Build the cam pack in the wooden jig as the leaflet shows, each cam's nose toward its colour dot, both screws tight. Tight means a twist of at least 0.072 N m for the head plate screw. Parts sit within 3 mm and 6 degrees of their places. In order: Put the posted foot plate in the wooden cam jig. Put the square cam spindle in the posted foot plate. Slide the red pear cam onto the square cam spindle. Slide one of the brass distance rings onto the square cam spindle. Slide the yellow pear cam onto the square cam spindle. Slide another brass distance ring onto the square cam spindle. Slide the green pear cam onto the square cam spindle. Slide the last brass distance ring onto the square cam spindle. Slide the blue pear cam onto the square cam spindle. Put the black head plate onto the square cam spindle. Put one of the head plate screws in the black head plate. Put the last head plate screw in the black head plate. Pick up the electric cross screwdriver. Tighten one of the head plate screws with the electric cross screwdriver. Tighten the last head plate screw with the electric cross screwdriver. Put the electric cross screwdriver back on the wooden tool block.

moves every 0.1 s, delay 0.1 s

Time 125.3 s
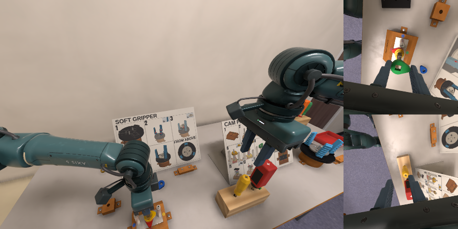C532 R549565303500600500470500595033e620528281 L478610294499600500470500595040e404546292 E492532

L500504500
L500508501
L500512501499500500500
L500515501
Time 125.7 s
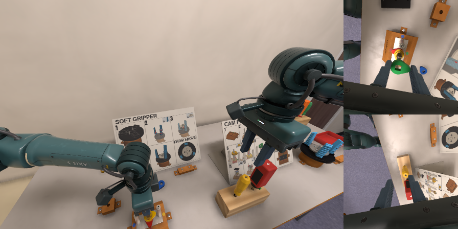C532 R549565303500600500470500595033e619528281 L478613295499600500470500595040e404548292 E492532

L500517500
L499517500
L500516500
L500516500
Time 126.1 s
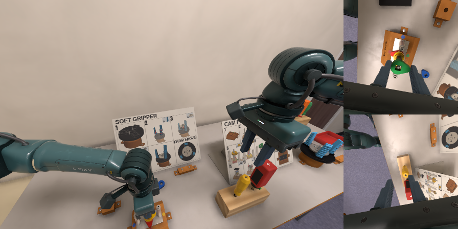C532 R549565303500600500470500595033e619528281 L478620295499600499470501595040e404552292 E492532

L500516500500501500500e502506500
L500515500e502505500
L500512500e501504500
L500509500
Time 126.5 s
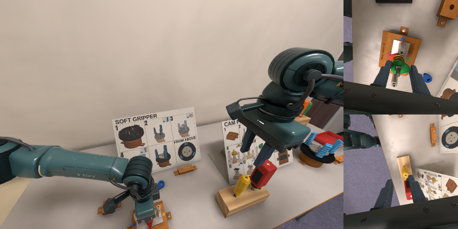C532 R549565303500600500470500595033e620528281 L478626295499600499471501596040e405555292 E492532

L500505500
L500502500
hold
hold
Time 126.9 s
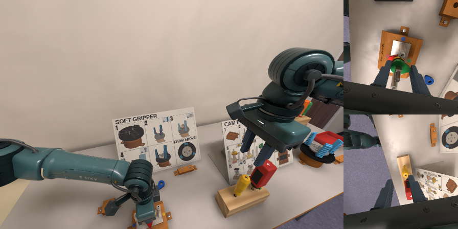C532 R549565303500600500470500595033e619528281 L478628295499600499471501596040e405555292 E492532

L500500500500500500515
L500500500500500500510
hold
hold
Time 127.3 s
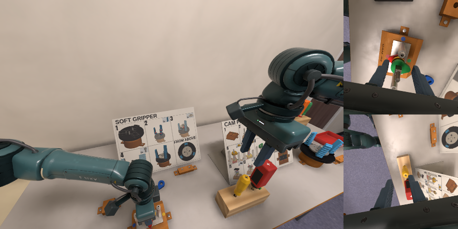C532 R549565303500600500470500595033e620528281 L478628295499600499471501596050e405555292 E492532

L500497500
L500491500
L500481500
L500471500500499500500
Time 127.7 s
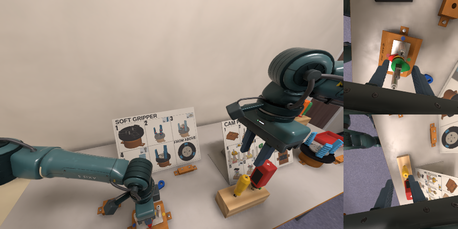C532 R549565303500600500470500595033e620528281 L478622295499600499471501596050e405553292 E492532

L497464502500497500500
L491464506500493500500
L480471515500488500495
L468482524500484500500
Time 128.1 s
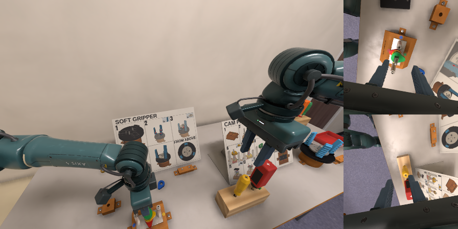C532 R549565303500600500470500595033e619528281 L474610298500600500462500592049e400546290 E492532

R499500500 L459491531500481500500
L454497535500480500500
L453499536500480500500
L452500537500480500500
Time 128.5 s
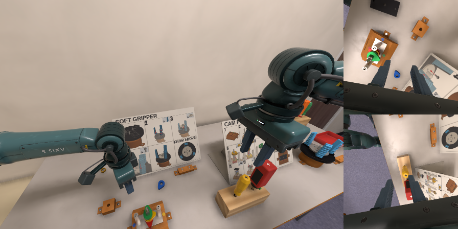C532 R549565303500600500470500595033e619528281 L456608311500600499438501578045e388544281 E492532

L452500537500479500500e484496484
L452500536500480500500
L452500537501480501500
L452500537501480501500
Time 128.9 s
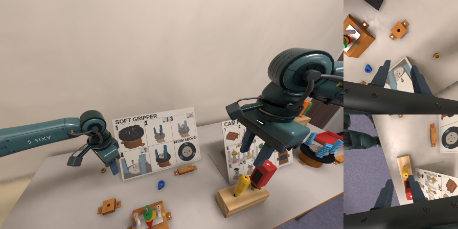C532 R549565303500600500470500595033e619528281 L436608327500600499418501557045e383544275 E492532

L453502535500480500500
L455505533500480500500
L462515530501480500500
L471528524501480500500
